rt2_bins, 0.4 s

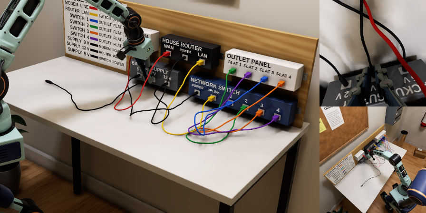R 677 134 865, 40 15 -90, -35 94 0, 10. Base. Camera -233 -1287 1492, 52 75 -41, 83 -55 4

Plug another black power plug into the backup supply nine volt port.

0 131 129 128 128 128 128 255 128 128 128
